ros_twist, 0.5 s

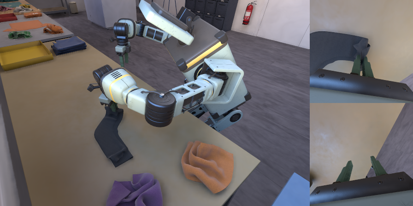R 469 -200 134, 1 0 -100, -45 -89 -1, 54. L 540 160 58, -8 -13 -99, -49 -86 15, 7. Base. Camera 461 872 626, -14 -78 -61, -98 17 0

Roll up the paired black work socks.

right_twist: {linear: {x: 0.000, y: 0.000, z: 0.000}, angular: {x: 0.00, y: 0.00, z: 0.00}}
right_gripper: {position: 0.054}
left_twist: {linear: {x: 0.022, y: 0.038, z: 0.004}, angular: {x: -0.55, y: 0.31, z: 0.00}}
left_gripper: {position: 0.008}
cmd_vel: {linear: {x: 0.000, y: 0.000}, angular: {z: 0.000}}
